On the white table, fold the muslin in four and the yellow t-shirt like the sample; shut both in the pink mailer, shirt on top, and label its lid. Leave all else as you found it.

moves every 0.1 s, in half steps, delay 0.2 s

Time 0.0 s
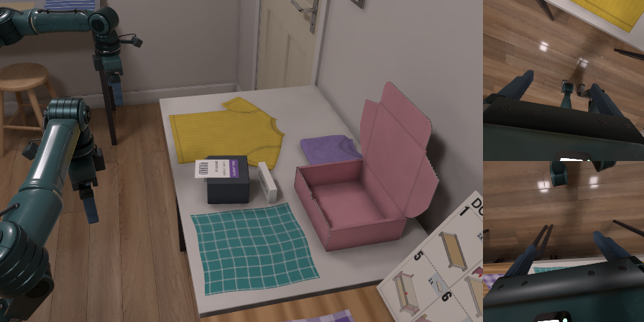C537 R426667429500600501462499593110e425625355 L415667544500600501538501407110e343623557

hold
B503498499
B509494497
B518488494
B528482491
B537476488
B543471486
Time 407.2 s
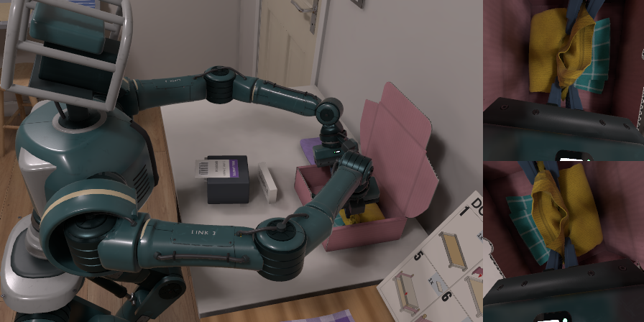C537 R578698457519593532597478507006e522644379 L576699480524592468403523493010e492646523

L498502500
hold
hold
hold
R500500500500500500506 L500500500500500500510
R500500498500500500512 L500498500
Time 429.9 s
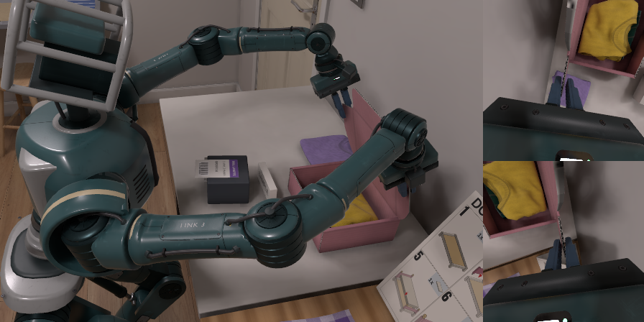C537 R595656432534589529589459521009e519627371 L577656508543589489411540479012e483623534

R502500500500500500503
hold
hold
hold
hold
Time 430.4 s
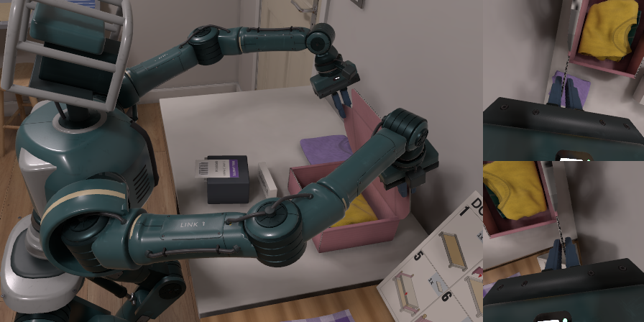C537 R595656432534590529589460521009e519627372 L577656508543589489411540479009e483623534

hold
hold
R500500500500500500497
L502502500500500500497
R502502500 L504502501
R504502501 L504502501500500502500
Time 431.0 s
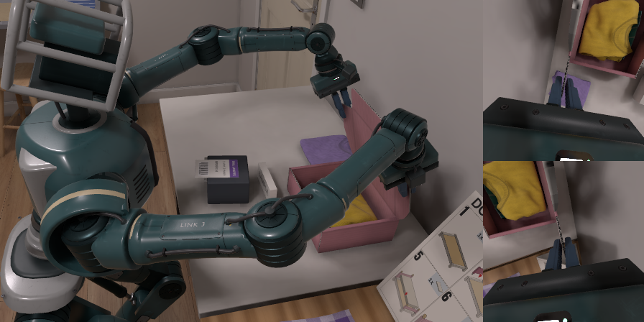C537 R595656432534590529589460521005e519627372 L577656508543589489411540479005e483623534

R504502501500500500497 L504502503500500502497
R502502500 L504502503
R502502500500500500500 L504502503500498500500
R502502498500500500505 L502502500500498500505
R502502498 L502502500
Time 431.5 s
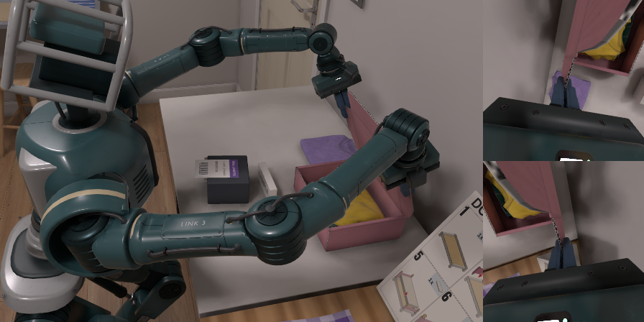C537 R596657432533590529589461521002e519627373 L578657508542590488410539479002e484624533

R502502500 L502504500
R502502500
R502502500
R502502500 L500502502
hold
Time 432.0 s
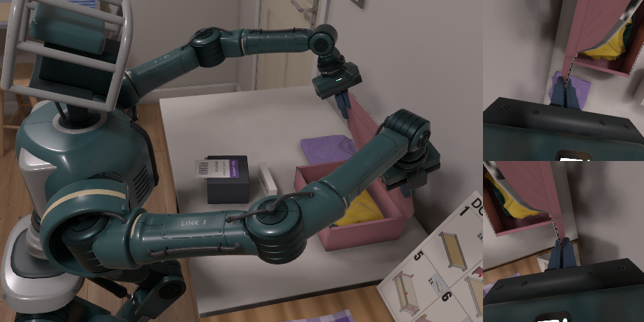C537 R596657432532590529590461521002e520627374 L578657508542590488411539478003e484624533

hold
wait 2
R500502498502502498500 L500502500500498500500
R498502498504506499500 L498502500498494500500
R498504498506510499500 L496504499496490499500
R496504497506512499500 L494504499496488497500
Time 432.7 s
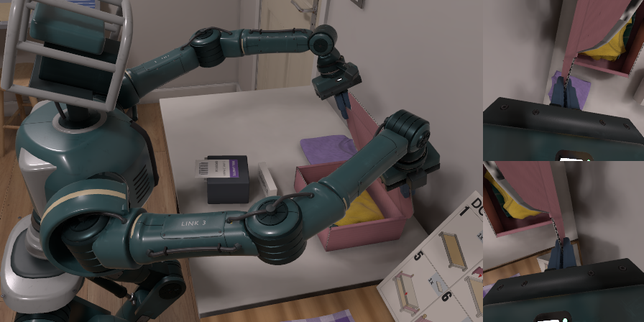C537 R596658432533590529590461519002e520627373 L578658508543590489411539476003e484624533

R496504497508512499500 L494504499496486497500
R494506497508514499500 L492504499494486499500
R494506497508516499500 L492506499494484499500e490492512
R494506499508518499500 L492506499492482499500
R494506499510520502500 L492506499492480499500
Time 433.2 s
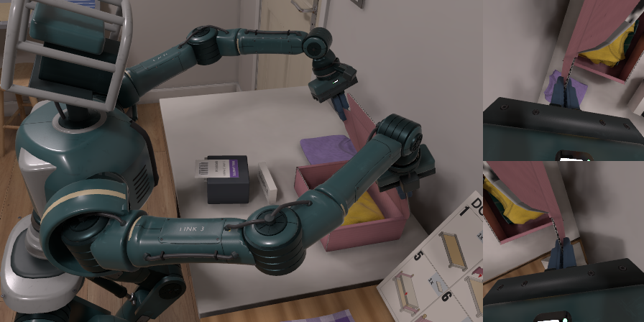C537 R594658432537588530591460506003e519628368 L576658507546588490416540464003e481624537

R492506499510520502500 L492506497492480499500
R492506499510520500500 L492506497492480497500
R492506499510520500500 L492506497492480497500
R492506501510520500500 L492506497492480499500
R494506501510520502500 L492504497492480499500
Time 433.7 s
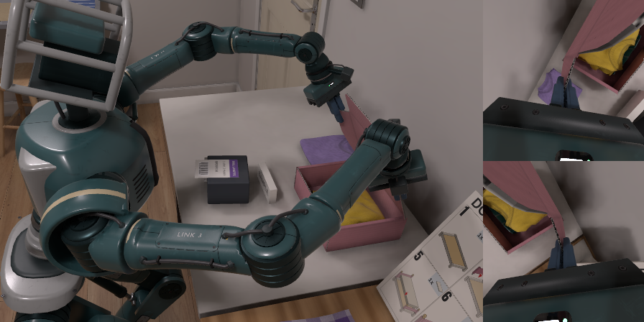C537 R592659432541586530591460489003e518628364 L574660506551586492424540449003e479623540

R494506501510520502500 L493504495492480499500
R492506501510520500500 L495504495490480498500
R492506501510520500500 L495506495490480498500
R491506503510520502500 L493504495490478498500
R493506503510520502500 L493504495492478499500e496488499
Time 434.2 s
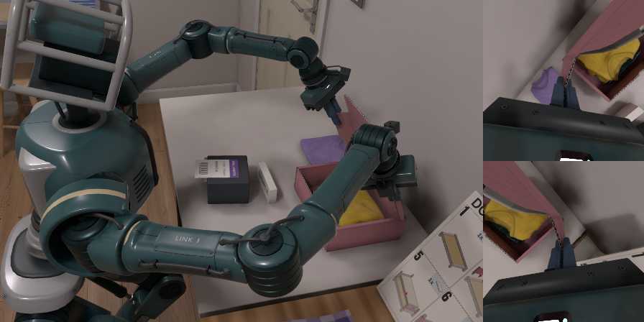C537 R589660432546584530588463469003e517629360 L572661505554584494435537433003e477623543

R493506503510522500500 L493504493490480498500
R493506503510522500500e495496491 L495504493490480498500
R493506503510520502500 L495504493490478498500
R493506503510520502500 L495504493490478498500
R491506505510522500500 L495506491490478498500
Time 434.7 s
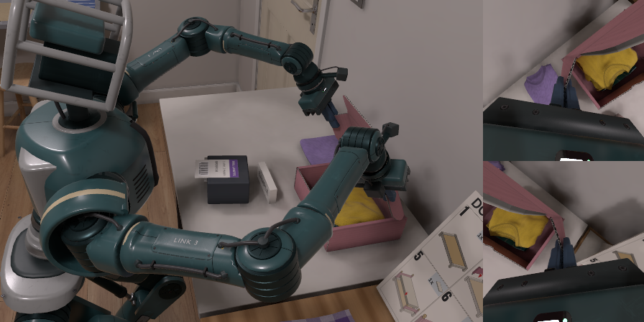C537 R587661433550582528581467451003e516629358 L571662503558582498450533420003e476621544

R491506505510522500500 L495506491490478498500
R493506507512522502500 L493506491490478498505
R492508509512522502505 L496506489490478498500
R490508511510522500505 L496508487490478498505
R490510512510522500505 L497508483488478498505
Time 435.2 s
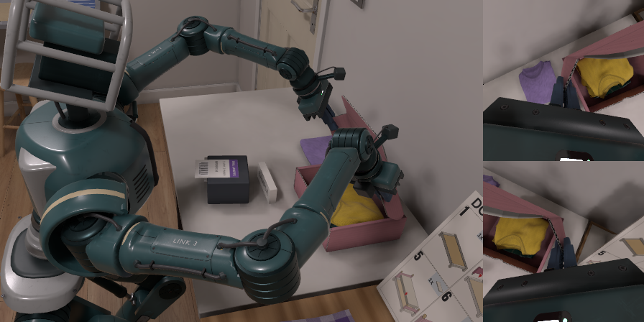C537 R586662434554580526570474434004e516629357 L569662502560580502468527409004e475621544

R504502501498492502505 L502502500504508501505
R506502499494484501505 L504502503508516503505
R504504499496494499505 L504504503
L500502500500500500505
hold
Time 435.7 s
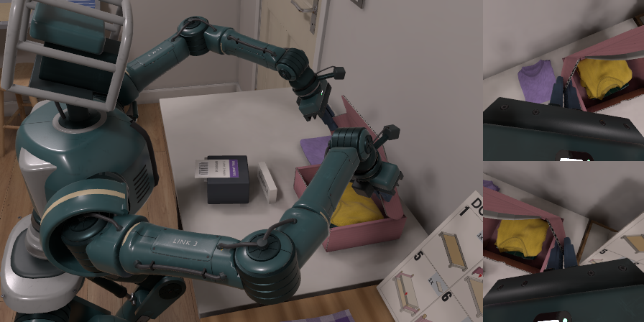C537 R586662434554580526569476432005e516629357 L569662502560580502470525408005e476621544

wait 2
R502502500500502500500 L502502500500498500500
R502502500500502502500 L502502500500498502500
R504500501497502504500 L504500501
R504500501497502504500 L504498501499498504500
R504498503497502504500 L504498501499498506500
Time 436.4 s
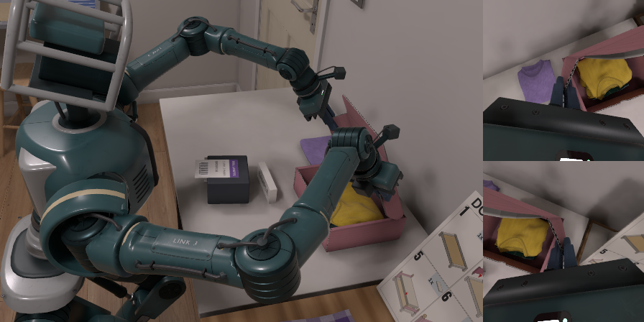C537 R586662434553580526569476432004e516629358 L570662501560580502470525408004e476621543

R504498503497502504500 L504498501497498506500
R506496501497502506505 L506496501497500506500
R508496501499504506500 L506496501499500506505
R508498501499504506500 L506496501499498506500
R508498503497504506500 L506498501497498506500
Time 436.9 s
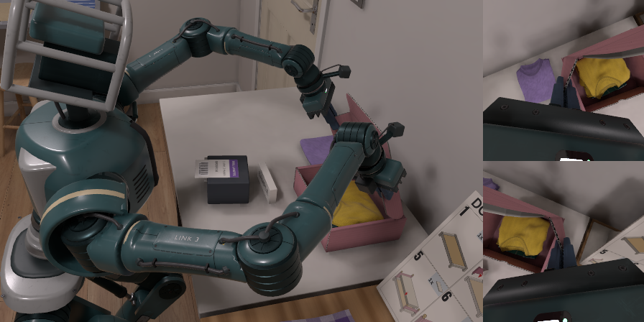C537 R586661435549583525570478432003e517628361 L571661501555583501468522408004e478621541

R508498503497502508500 L508496501497498508500
R508496503497502508500 L510496502497498508500
R508496503497504508500 L510498502497496508500
R508498503499508508500 L508498499495494507500
R508498503499510508500 L508498499495492507500
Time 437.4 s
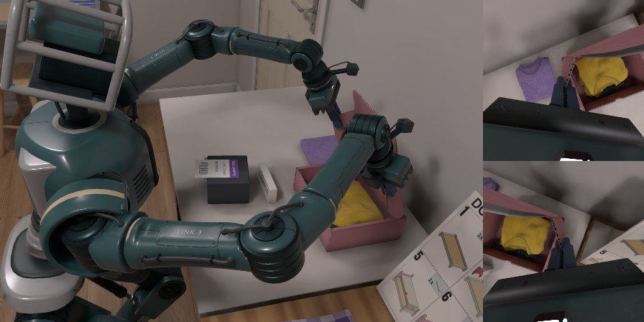C537 R588660435544587523571482432003e518627365 L572660502550587500468519407003e480621538

R507496505499512508500 L509498497494490509500
R507496505500512510500 L509498497494488509500
R507496505501514508500 L509498497493486507500
R507496507501518508500 L507498495493484507500
R503498507501520506500 L507500493493482505500
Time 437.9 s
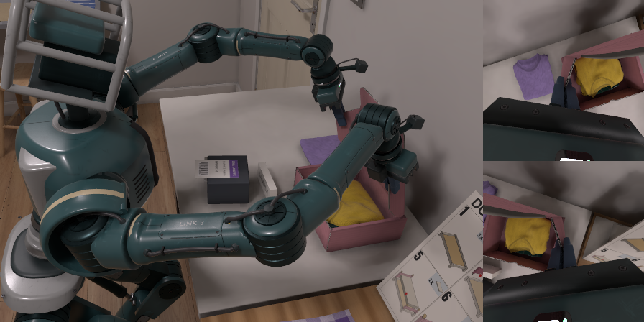C537 R590659437538590520567488426003e519626372 L574659501543590500473513405003e484621532

R501500506501518504500 L503500492495480503500
R499500506502520502500 L503502492496480501500
R499500506502522500500 L501502492494480501500e504492488
R499500508504522501500 L501502492494480501500
R499500508504520501500 L501502492496480501500
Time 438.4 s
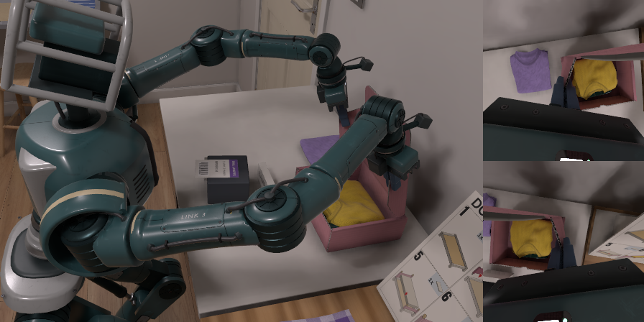C537 R590658439536592515553494415003e519624378 L576658500540592503491507401003e486620527

R499500508504520501500 L501502492496480501500
R499500508502520500500 L501502492494480501500
R499500508502520500500 L501502492494480501500
R499500506502520500500 L501502492496480501500
R497502506502518498500 L501502492496482499500
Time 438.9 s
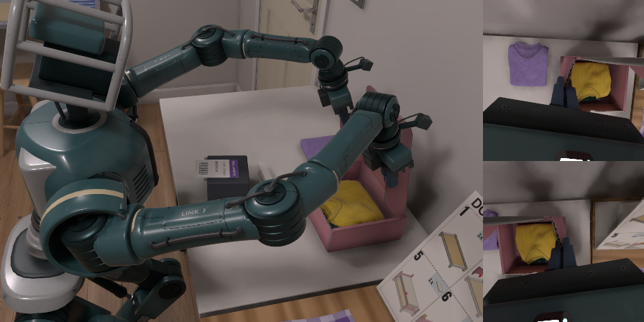C537 R589658441537592512537497407003e519624381 L576658498539592506509503400003e487619524

R497502506503516496500 L499504492496484497500
R497502506503516496500 L499504494496486497500
R495502503503514496500 L499504494496488497500
R495502503503512496500 L497504493496488497500
R497502504503512496500 L497504493496488497500
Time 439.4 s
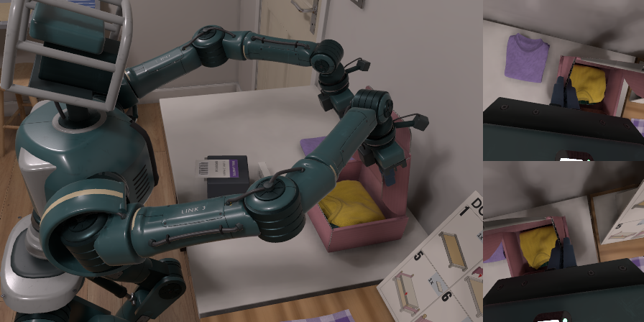C537 R588658442539591509522500403003e519623381 L576658496540591510524500403003e487618523

R497502504503512496505 L497504495498490498500
R498502502503510496500 L499504496498492498500
R498502500500506498500 L498504498498494498500
L500502498498496500500
L500502500
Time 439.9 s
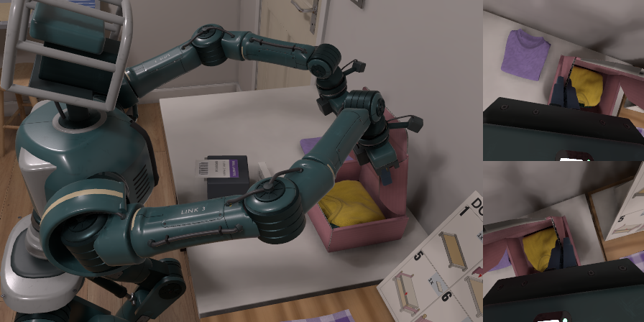C537 R587659443543590508514503401003e519623380 L575659494542590513532498405003e487618523

hold
hold
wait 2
R498502500500502498500 L496504499500500498500
R494504499501502494500 L494504499501500496500e492492511
R492506499501502494500 L492506499499500494500e489488514
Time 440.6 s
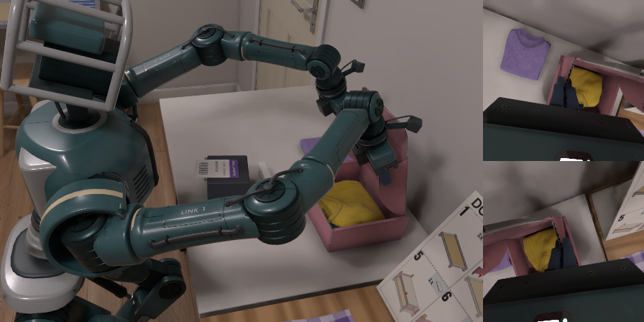C537 R587659443543590508513503401003e519623380 L575659494543590513533498406003e487618523

R492506499499502492500 L492506497499498494500e492494513
R494506497499502492500 L492506497501498494500
R494506497501502494500 L492506499501500494500
R494506497501500492500 L492506499501500494500
R492508499499500492500 L492506499501500492500
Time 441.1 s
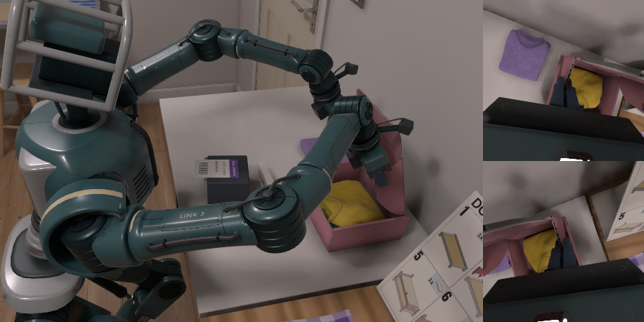C537 R585660443549587509513504401003e519623375 L573660494548587514533497406003e484616527

R492508499499502492500 L494506499501500492500
R492508499501502494500 L494506499501500494500
R494506497501500494500 L492506499499498494500
R492508497499500492500 L492506499499498492500
R492508497499502492500 L492506499501500492500
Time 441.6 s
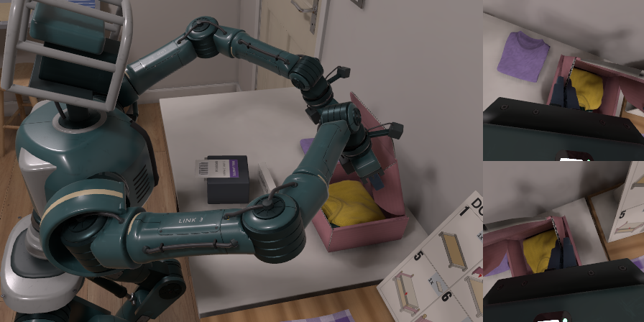C537 R583662442555583511513504401003e518624370 L571662493554583515532496405003e482616531

R494508499501502494500 L494506499501500494500
R494508499501502494500e497494493 L494506499501500494500
R494508497499502492500 L492506497501500492500
R494508497499500492500 L492506499501500492500
R494508497499500492500 L494506499499498492500
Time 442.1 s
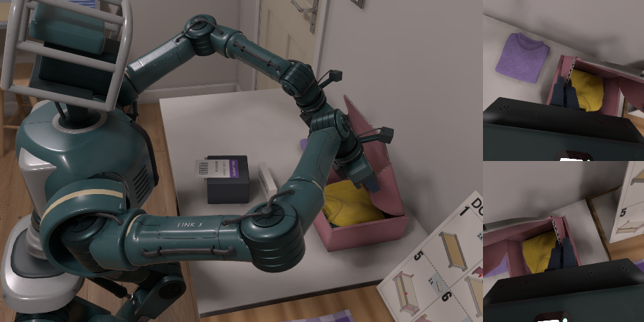C537 R582663442560579512513505401003e518624367 L570664493559579516532496405003e481615533

R494508499501502492500 L494506497499498492500
R494508499501502492500 L494506499501500492500
R496510497501502492500 L494508499501500492500
R496510497499502492500 L494508499501500492500
R494508497499502492500 L492508499501500492500
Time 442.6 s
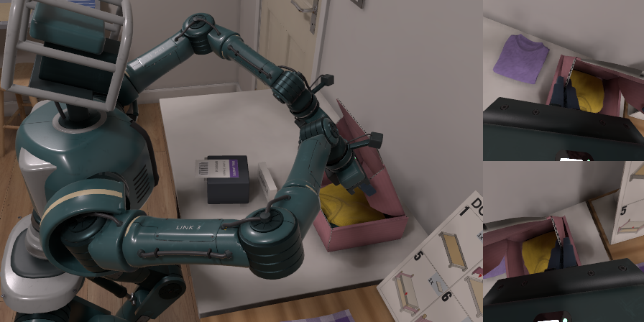C537 R580665442566574513514506401003e517625364 L568665492565574518532495405003e480615535

R494508497499502494500 L492506499501500492500e495494503
R496508497501502494500 L494506499501500492500
R496508497501502492500 L496506499499500492500
R496510499499500492500 L494508499499500492500
R496508499499500492500 L494508499501500492500
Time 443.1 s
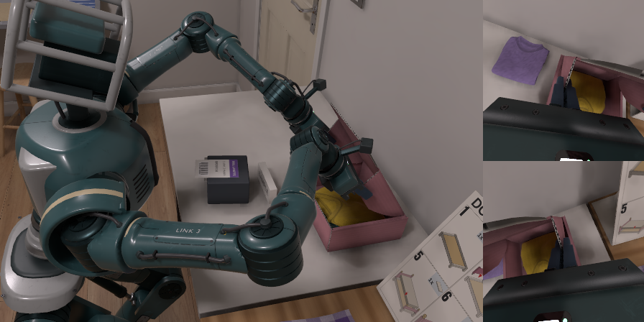C537 R578667441571569514514506401003e517626362 L566667492570569519531495405003e479615536

R494510497501502492500 L494508499501500492500
R494508497501502492500 L494508499501500492500
R496510499499502492500 L494508499501500492500
R498510500499502494500 L494508499501500492500
R496510497501502494500 L494508499501500492500
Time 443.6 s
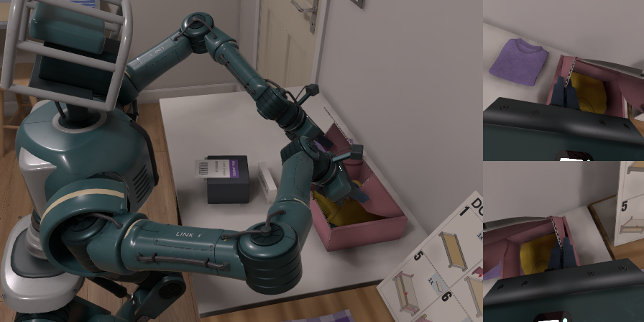C537 R577670441576563516515506401003e517628360 L565670492575563520530494405003e479616537

R496508497501502492500 L494508497499500492500
R496508497499500492500 L494508497499500492500
R496510497499500492500 L496508499501500492500
R496510497501502492500 L494508499501500492500
R496510499501502492500 L494508499501500492500e500502500
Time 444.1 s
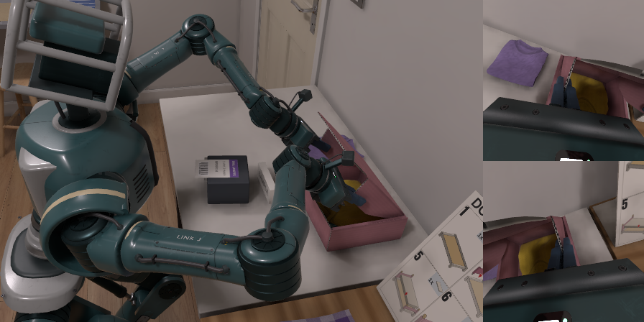C537 R576672441580557517516507401003e517630359 L564672491579558521530493405003e479618538

R498510500501502492500 L496508499501500492500e500500498
R498510498501502492500 L496508499501500492500
R498510498499502492500e502500502 L496508499501500492500
R496510497499502492500 L496508499501500492500
R496508499501502492500 L496508499501500492500
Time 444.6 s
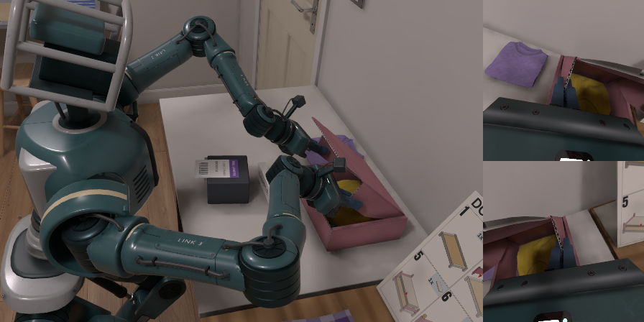C537 R575674440584551518516507402003e517633358 L563674491583552522529493405003e479619537

R498510500501500494500 L496508499501500492500
R498508500501500494500 L496508499501500494500
R498508498501502494500 L496506497501500494500
hold
hold
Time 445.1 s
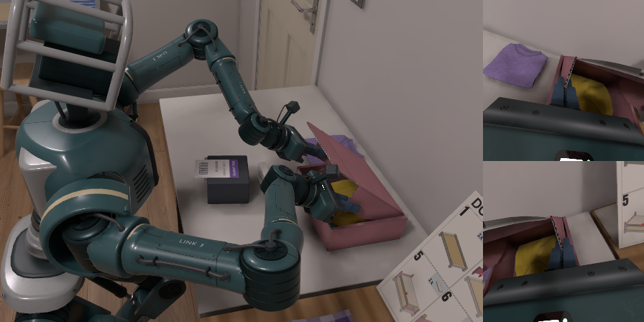C537 R574676440588545519517507402003e517635358 L562676491586545523529493404003e481621538

hold
hold
hold
L500500500500502500510
L498500500500500500504
L498500500
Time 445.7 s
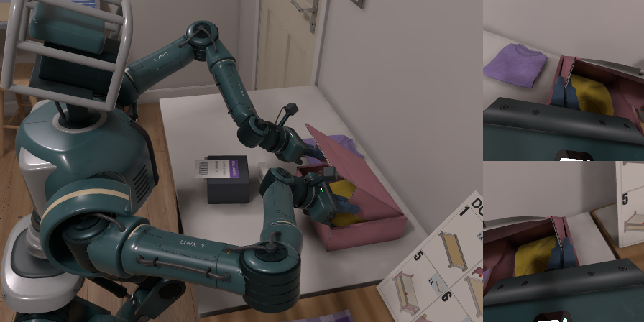C537 R574677440588544519517507402003e517635358 L562677491587544523529493404003e481621537

hold
L498498498500500500505
hold
hold
L500500500
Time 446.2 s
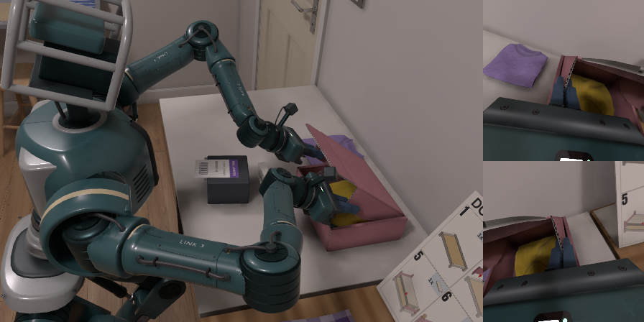C537 R574677440588544518517507402003e517635358 L561677491587544523529493404008e481621537

L500500500498500500504
R500500502498500500500
L498500500
L494498499
L490496498
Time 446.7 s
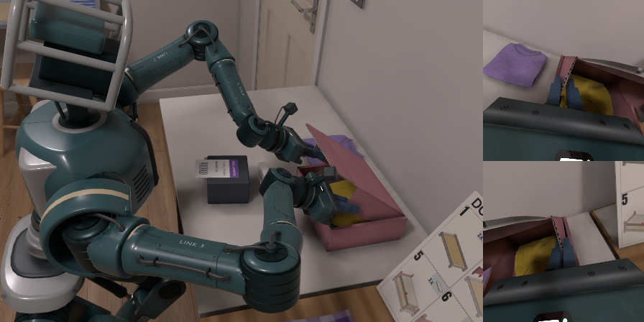C537 R574677440588544518517507402003e517635358 L561677491587544523529492405012e480621538

L486496498
L484494497
L482492497
L479492494
L478492496
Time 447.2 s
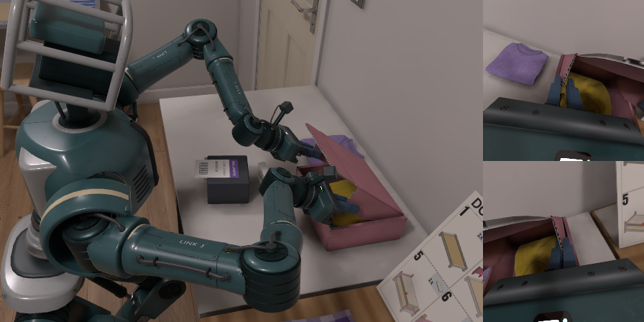C537 R574677440588544519518507402003e517635358 L558675490587544523529492405012e480621539

L478490496e491484503
L480490497
L482490497502500500503
L486490500
L488488502500502498500
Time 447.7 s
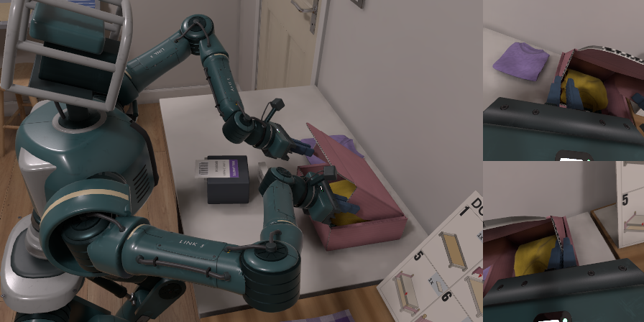C537 R574677440588544518517506402003e517635358 L552673489587544522529492404012e478618539

L491486505503506496500
L491486505505510495500
L493484507505512493500
L492482511505512493500
L491480515505512493500
